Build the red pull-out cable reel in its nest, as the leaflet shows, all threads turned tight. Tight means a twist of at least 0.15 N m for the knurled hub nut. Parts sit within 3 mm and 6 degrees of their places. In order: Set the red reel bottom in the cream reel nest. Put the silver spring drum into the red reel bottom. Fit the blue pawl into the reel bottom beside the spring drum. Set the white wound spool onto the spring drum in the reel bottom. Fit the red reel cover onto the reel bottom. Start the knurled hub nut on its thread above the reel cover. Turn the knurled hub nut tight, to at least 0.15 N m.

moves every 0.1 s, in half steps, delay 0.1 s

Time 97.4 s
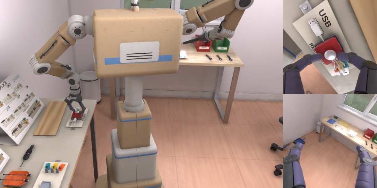C530 R584634673458541581582479553126t500426646i500574647e620555593 L400740609500600499407500538032t500525630i500476631e368642573

L500498500502388501500
L500500500500388500500
L498500499500388500500
L498498499500390500500
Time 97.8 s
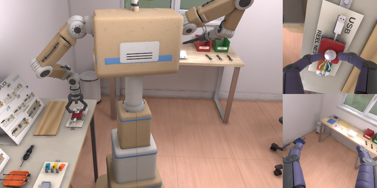C530 R584634673458541581582479553126t500426646i500574647e620555593 L400740610500600500409500458032t500525630i500476631e371645569

L498498499499388502500
L500500500499386502500
L498500499501388503500
L498498499502388501500
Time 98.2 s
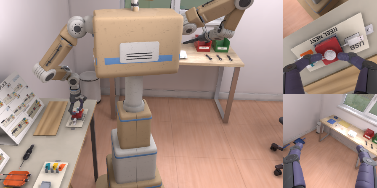C530 R584634673458541581582479553126t500426646i500574647e620555593 L400740610500600499466499406032t500525630i500476631e376649564

L498498499502386501500
L499498497500388500500
L499500497499388502500
L499500497499388502500
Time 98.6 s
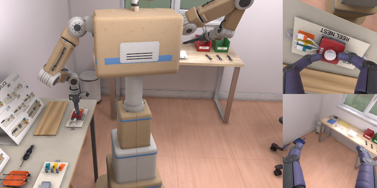C530 R584634673458540581582479553126t500426646i500574647e620555593 L400740610500600499545499410032t500525630i500476631e384653559

L498498499501388503500
L498498499501390503500
L499498497501390503500
L499498497502388501500e566518485
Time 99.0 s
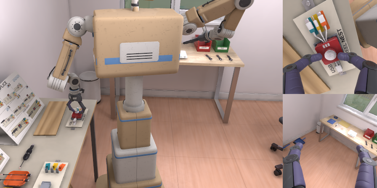C530 R584634673458540581582479553126t500426646i500574647e620555593 L399740610500600499595500470032t500525630i500476631e396658555

L501498498502398501500
L498500499499418502500e566510491
L498498499499444502500
L500498500499474502500
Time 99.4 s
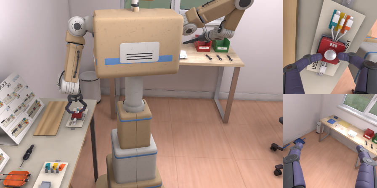C530 R584634673458540581582480553126t500426646i500574647e620555593 L400741609500600499591500541032t500525630i500476631e411661552

L498498499
hold
L498498499
Lt500493500i500506500
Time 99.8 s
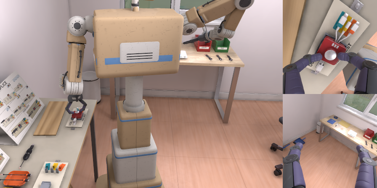C530 R584634673458540581582480553126t500426646i500574647e620555593 L399740609500600499585501552032t500525630i500476631e414661552

hold
hold
Lt500502500i500506500
L496498499501510498500t500501499i500504498
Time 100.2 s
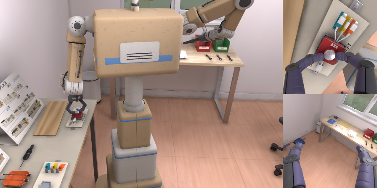C530 R584634673458540581582480553126t500426646i500574647e620555593 L400740609499600499586501551022t500519631i500480631e414661552

L498498499501530498500t500493495i500514492
L498498499500554500500t500488493i500516490
L498500499500582500500t500491495i500512493
L497500501500602500500t500489495i500515493
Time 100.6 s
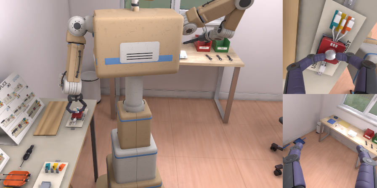C530 R584634673458540581582480553126t500426646i500574647e620555593 L400740609500600499594501533020t500520630i500483630e411661552

L499498502501608498500i500516492
L500498500499610497500t500489495
L500498500499610497500t500488494i500518490
L500500500499610497500t500487493i500520489
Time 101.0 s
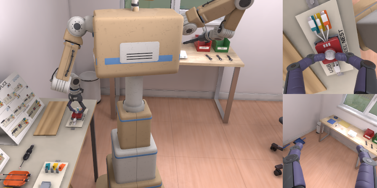C530 R584634673458540581582479553126t500426646i500574647e620555593 L400740609499600499591501459020t500519630i500482631e397658554

L500500500501610498500
L500500500501608498500t500486492i500521488
L500500500498610499500
L501500498498612499500i500522487
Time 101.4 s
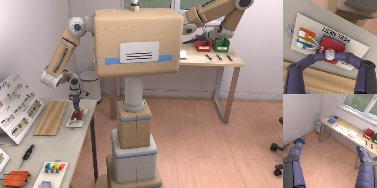C530 R584634673458540581582479553126t500426646i500574647e620555593 L400740610499600500535500406020t500519630i500482631e385653558

L503500499499610497500
L501500498499610497500t500485491i500524486
L503500499501610498500
L503500499500610500500t500484490i500525484
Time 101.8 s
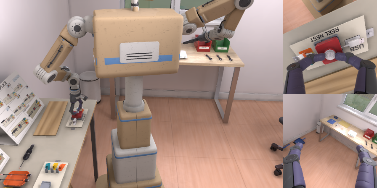C530 R584634673458540581582479553126t500426646i500574647e620555593 L400740610500600499456499410020t500519630i500482630e377649564

L501502498500610500500
L501502496500612500500t500482489i500526483
L501500496499612497500
L501500496498610499500i500527482
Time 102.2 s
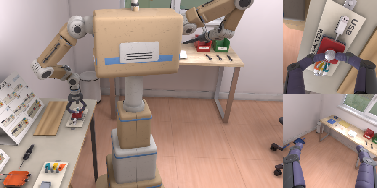C530 R584634673458540581582480553126t500426646i500574647e620555593 L400740610499600500405499469020t500519630i500482630e371645568

L500502496500612500500
L500500496501610498500
L500500496499610497500
L500500496500610500500
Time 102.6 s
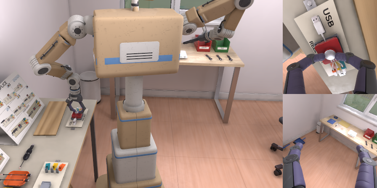C530 R584634673458541581582480553126t500426646i500574647e620555593 L400740610500600500411500546020t500519630i500482631e368642573

L498500495500610500500
L498498495500612500500
L497498497500610500500
L497498497498612499500
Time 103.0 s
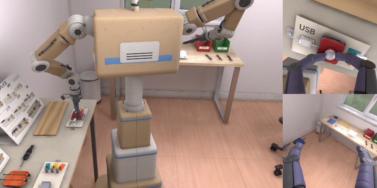C530 R584634673458541581582480553126t500426646i500574647e620555593 L400740609499600500470500596020t500519630i500483631e366639577

L499498497498612499500
L499498497501612498500t500481488i500528480
L498498499501612498500
L498498499500610500500
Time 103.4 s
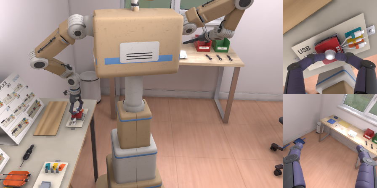C530 R584634673458541581582480553126t500426646i500574647e620555593 L400740609500600499549501587020t500519630i500483631e364637581

L498496499500612500500
L498496499500600500500
L497498501500582500500
L500498500500556500500
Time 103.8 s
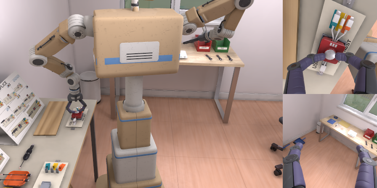C530 R584634673458540581582479553126t500426646i500574647e620555593 L400740609500600499596501528020t500519630i500483631e363634585

L500498500500528500500
hold
hold
Lt500484490i500525484
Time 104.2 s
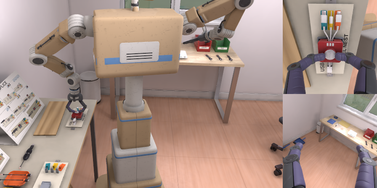C530 R584634673458541581582479553126t500426646i500574647e620555593 L400740609499600499600501503020t500519630i500483631e363634586

L498498499500496500500t500493496i500512494
L498498499500480500500t500501500i500499500
L499498497500458500500t500503500i500497500
L500498496500430500500t500505500i500495500
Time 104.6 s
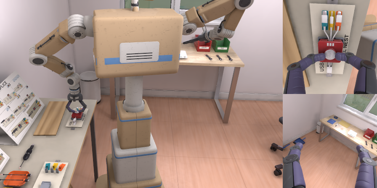C530 R584634673458541581582479553126t500426646i500574647e620555593 L399740609500600499600500509020t500519630i500483631e363634586

L501500496502410501500t500507500i500493500
L501500498502400501500t500503500
L501498498500400500500
L501498498500396500500
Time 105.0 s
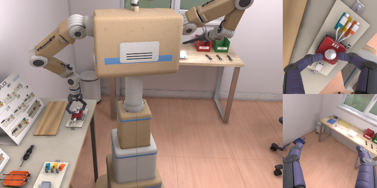C530 R584634673458541581582479553126t500426646i500574647e620555593 L400740609500600500578500563032t500526630i500477631e363636583

L501498496500400500500
L501498496499418502500
L501498498499438502500
L500498500502466501500
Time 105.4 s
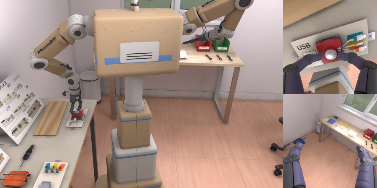C530 R584634673458541581582479553126t500426646i500574647e620555593 L400740609500600499521501598033t500525630i500476631e364637580

hold
hold
L498500499500500500500
hold
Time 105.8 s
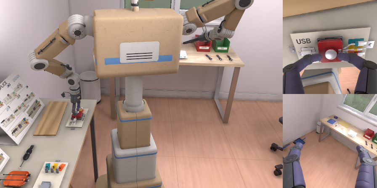C530 R584634673458541581582479553126t500426646i500574647e620555593 L400740609500600500506500600033t500525630i500476631e365638579

hold
Lt500494500i500506500
L501496498
hold
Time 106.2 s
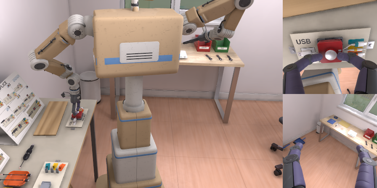C530 R584634673458541581582479553126t500426646i500574647e620555593 L400740609500600499506501600027t500522630i500478631e365638579

L499498497500502500500t500502500i500506500
Li500506500
L499498497500508500500i500506500
L501496498500516500500t500496498i500504497
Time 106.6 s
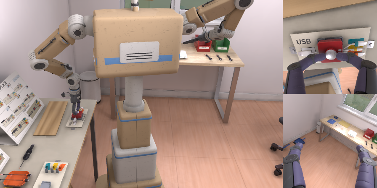C530 R584634673458541581582479553126t500426646i500574647e620555593 L400740609500600499507501600022t500522630i500484631e365638579

L500498500500526500500t500496498i500504496
L498498499500536500500t500494498i500506496
L498498499500540500500i500507497
L498496499500540500500t500494498i500508497
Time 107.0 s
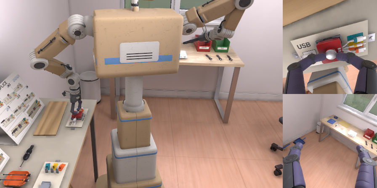C530 R584634673458541581582479553126t500426646i500574647e620555593 L400740609499600499528501596021t500521630i500484630e364637580

L499498497500532500500i500509496
L501498498501522498500t500494497i500510495
L501498498501512498500
Lt500493497i500512495
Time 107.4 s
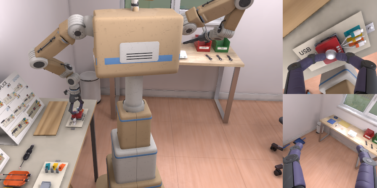C530 R584634673458541581582479553126t500426646i500574647e620555593 L400740609500600499546501589020t500521630i500484631e364637581

hold
Lt500492496i500513494
L500498500500502500500t500491495i500514492
L500498500500508500500
L500498500500518500500t500490495i500515492
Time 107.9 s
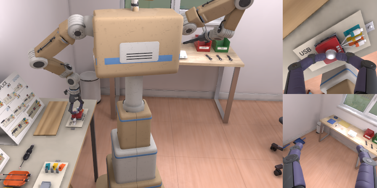C530 R584634673458541581582479553126t500426646i500574647e620555593 L400740609500600499548501588020t500521630i500484631e364636581

L500496500500528500500t500489494i500516491
L500496500500536500500
L499498497500542500500t500488493i500518490
L501498498500540500500
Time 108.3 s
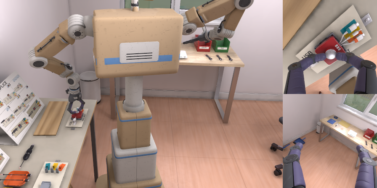C530 R584634673458541581582479553126t500426646i500574647e620555593 L400739609500600499565501576020t500520631i500484631e364636582

L501498498500532500500i500519489
L501496498500524500500t500487492i500520488
L501496498500514500500
Lt500486491i500521487
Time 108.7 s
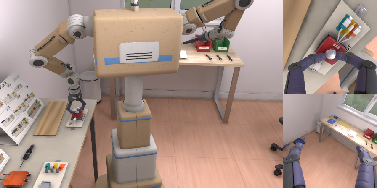C530 R584634673458541581582479553126t500426646i500574647e620555593 L399739609499600499579501561020t500520631i500484631e363635583

hold
Lt500485491i500522486
Lt500488493i500518490
Lt500496498i500507497
L501498498501498498500t500501500i500499500
L501498498501482498500t500504500i500497500
L501498498502460501500t500506500i500494500
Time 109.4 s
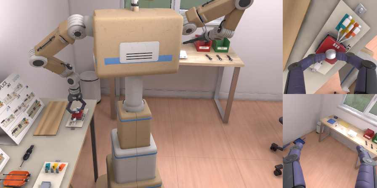C530 R584634673458541581582479553126t500426646i500574647e620555593 L400739609500600499578500562020t500521631i500484631e363635583

L499498497501432503500t500505500i500491500
L501498498500408500500t500502499i500494499
L501500498500398500500t500499499
L499500497500398500500
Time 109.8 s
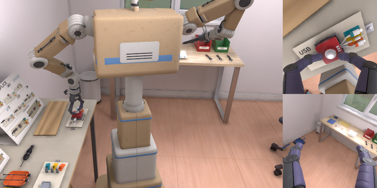C530 R584634673458541581582479553126t500426646i500574647e620555593 L400739609500600499536501593033t500526630i500476631e364636581

L499500497500398500500
L501498498499400502500
L501498498499416502500
L501500498502440501500
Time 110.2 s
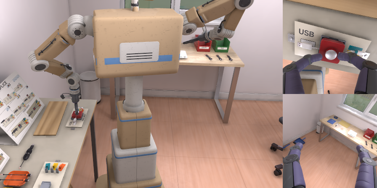C530 R584634673458541581582479553126t500426646i500574647e620555593 L400739609500600499466501594032t500525630i500476630e365639577

L501500498502468501500
hold
hold
hold
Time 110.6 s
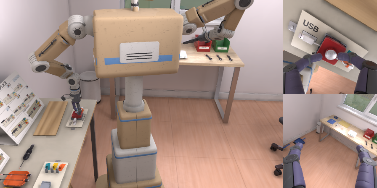C530 R584634673458541581582479553126t500426646i500574647e620555593 L400740609500600500447500585032t500525630i500476630e366640576

Lt500494500i500505500
hold
hold
Lt500502500i500505500
L499498497500506500500t500503500i500505500
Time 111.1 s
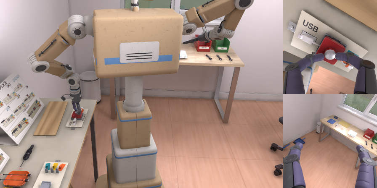C530 R584634673458541581582479553126t500426646i500574647e620555593 L400740609499600500448500585023t500520630i500480630e366640576

L499498497500512500500i500505500
L499498497500522500500i500505500
L501498498500532500500t500499500i500501500
L498498499500538500500t500494498i500506497
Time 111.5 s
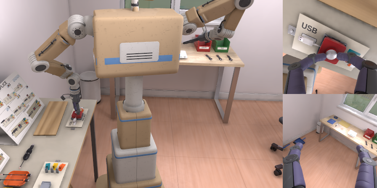C530 R584634673458540581582479553126t500426646i500574647e620555593 L400740609499600499458500591021t500523630i500485631e366639576

L497498501500538500500t500488494i500515490
L498498499500534500500t500482490i500524482
L499498497501528498500t500481489i500527480
L498498499501518498500t500480489i500528480
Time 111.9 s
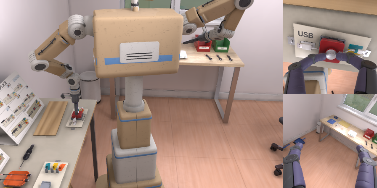C530 R584634673458541581582479553126t500426646i500574647e620555593 L400740609499600500482500598020t500521630i500484631e365639578

L500498500500510500500
hold
Li500529479
hold
Lt500490495i500517491
Lt500500499i500501500
L499498497500490500500t500502500i500498500
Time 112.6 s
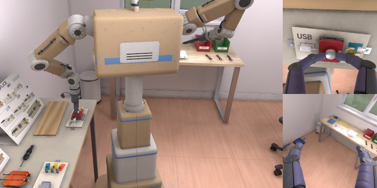C530 R584634673458540581582479553126t500426646i500574647e620555593 L400739609499600500488500599019t500520631i500484631e365638578

L501498498500470500500t500505500i500496500
L501498498500444500500t500507500i500491500
L501498498500418500500t500504500
L501498498500404500500t500501499i500495499
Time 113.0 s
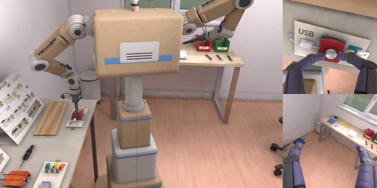C530 R584634673458541581582479553126t500426646i500574647e620555593 L400739609500600500467500594027t500524631i500480631e365639577

L500498500500398500500t500499499
L500498500500398500500
L501498498500398500500t500499500
L501498498499408502500
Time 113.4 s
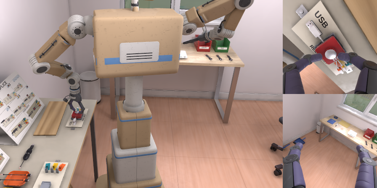C530 R584634673458541581582479553126t500426646i500574647e620555593 L400739609500600499413500550033t500525630i500476631e367641574

L498498499501428503500
L498498499502454501500
hold
hold
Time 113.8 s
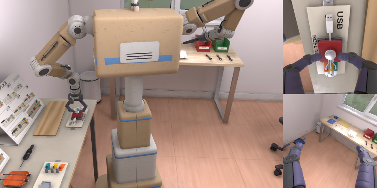C530 R584634673458541581582479553126t500426646i500574647e620555593 L400739609499600500400499499032t500525630i500476631e369643571

L501498498500500500500
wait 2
Lt500495500i500505500
L498500499
Li500505500
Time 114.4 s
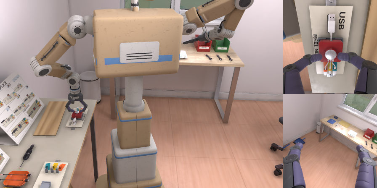C530 R584634673458541581582479553126t500426646i500574647e620555593 L400739609500600500400500497031t500524630i500476631e369643571

L501500498500502500500t500498500i500505500
L501500498500506500500t500498500i500505500
L499498497500512500500t500498500i500505500
L499498497500520500500t500497500i500505500
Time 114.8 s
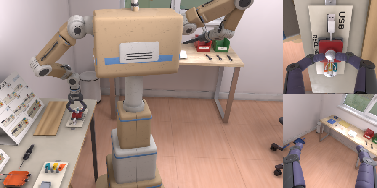C530 R584634673458541581582479553126t500426646i500574647e620555593 L400740609500600499400500499020t500519630i500483631e369643571

L499498497500532500500t500497500i500500499
L498498499500538500500t500496500i500499499
L498500499500540500500t500496500
L499500497500536500500t500496500
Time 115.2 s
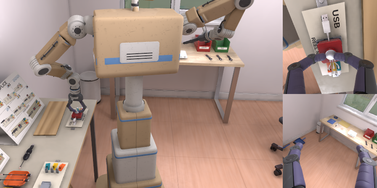C530 R584634673458540581582480553126t500426646i500574647e620555593 L400739609499600500402499519015t500516630i500484631e368642572

L499498497501528498500
L501498498501518498500t500497501
L501500498500508500500t500497501
Lt500497500
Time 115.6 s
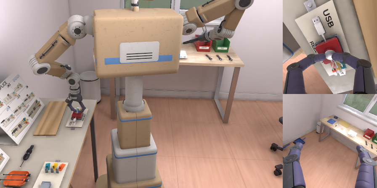C530 R584634673458541581582479553126t500426646i500574647e620555593 L400740609500600500408500539012t500512630i500483630e368641573

L501500498t500497500
Lt500497500
Lt500497500
hold
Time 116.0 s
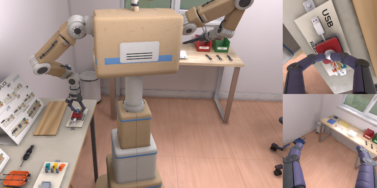C530 R584634673458541581582479553126t500426646i500574647e620555593 L400740609499600500408500540008t500508630i500483630e368641573

Lt500497501
Lt500496496i500510495
L499494497t500499498i500508497
L499486497t500513504i500496504
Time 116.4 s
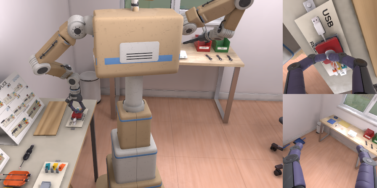C530 R584634673458541581582479553126t500426646i500574647e620555593 L400740609500600500408500540000t500504628i500487628e368642573

L499470497502500501500t500528510i500479510
L501452498506500502500t500528509i500473510
L502440494509500506500t500521504
L504436489512500507500
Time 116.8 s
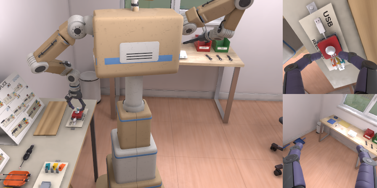C530 R584634673458541581582479553126t500426646i500574647e620555593 L400732609498600502408498540045t500531637i500469637e366639572

L506434485514500508500
L508432484515500510500
L508438484515500510500
L508448486516500508500
